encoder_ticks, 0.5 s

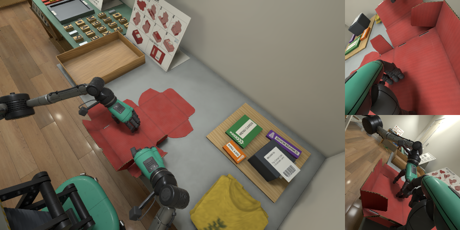R joints 33 39 -14 98 100 -83 -61, 479 -155 111, 4 40 -92, 7 91 40, 48, tips 14 4 123, 15 89 124, 6 44 75, -10 40 66, -22 39 60. L joints 44 23 -36 90 60 -76 -35, 528 50 17, 1 0 -100, -35 94 0, 71, tips 15 -3 124, 20 -88 125, 4 -89 125, -12 -90 122, -28 -92 108. Torso joints 227. Base. Camera 422 -355 734, 37 37 -85, 76 -65 4
2428,2493,1888,3158,3180,1103,1352,48,14,4,123,15,89,124,6,44,75,-10,40,66,-22,39,60,2553,2314,1637,3076,2733,1184,1655,71,15,-3,124,20,-88,125,4,-89,125,-12,-90,122,-28,-92,108,227,0,0,2048

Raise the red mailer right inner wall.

2526,2411,1772,3195,3077,1132,1484,46,14,5,123,15,89,124,6,44,75,-10,40,66,-22,39,60,2543,2313,1632,3060,2731,1195,1641,68,15,-6,124,22,-88,126,4,-89,125,-12,-90,122,-27,-92,108,227,0,0,2048
